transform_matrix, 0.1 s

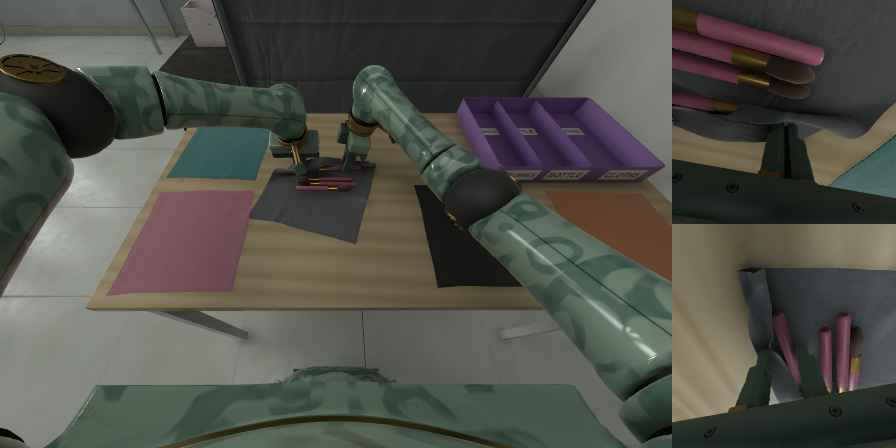R 665 -30 28, 9 22 -97, -100 0 -9, 26. L 668 95 24, 34 0 -94, 0 100 0, 3. Base. Head 0 57. Camera 187 0 464, 54 0 -84, 0 -100 0
right matrix: 0.020 -0.996 0.087 0.665 -0.975 0.000 0.224 -0.030 -0.223 -0.089 -0.971 0.028; gripper: 0.026
left matrix: -0.939 -0.002 0.343 0.668 -0.003 1.000 -0.002 0.095 -0.343 -0.003 -0.939 0.024; gripper: 0.003
base: 0.000 0.000 0.000
head: -0.002 0.999

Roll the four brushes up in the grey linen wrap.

right matrix: 0.020 -0.996 0.090 0.662 -0.975 0.001 0.223 -0.030 -0.222 -0.092 -0.971 0.025
head: -0.005 0.998
